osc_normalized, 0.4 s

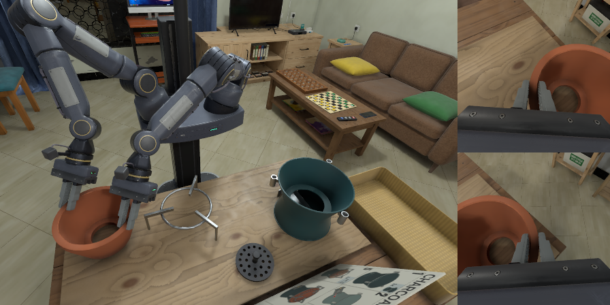R 433 -481 947, 50 -43 -75, -65 -76 0, 17. L 556 -335 948, 52 -42 -75, -63 -78 0, 16. Base. Camera 999 -257 1526, -69 33 -64, 39 92 5

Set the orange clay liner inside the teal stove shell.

[0.048, 0.174, 0.474, -0.003, 0.004, 0.104, 1.00, -0.004, 0.219, 0.489, -0.009, 0.004, 0.097, 0.99, 0.000, 0.000, 0.000]
